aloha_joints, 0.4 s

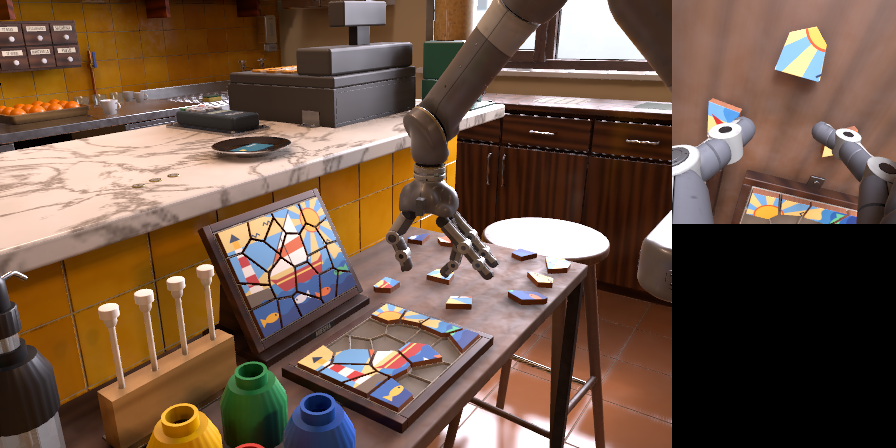R joints -44 36 -36 113 20 48 139, 545 121 60, 0 1 -100, -96 -28 -1, 56, tips 0 -41 176, 30 124 157, 0 39 178, -30 124 157. Torso joints 708. Base. Camera -15 1039 517, 62 -71 -33, -76 -65 -3
[-0.761, 0.627, -0.633, 1.965, 0.342, 0.841, 2.420, 0.37, 0.000, -0.041, 0.176, 0.030, 0.124, 0.157, 0.000, 0.039, 0.178, -0.030, 0.124, 0.157, 0.708, 0.000, 0.000, 0.000]

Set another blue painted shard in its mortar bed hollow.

[-0.681, 0.662, -0.690, 1.987, 0.411, 0.834, 2.478, 0.37, 0.000, -0.041, 0.176, 0.030, 0.125, 0.157, 0.000, 0.039, 0.178, -0.030, 0.125, 0.157, 0.708, 0.000, 0.000, 0.000]
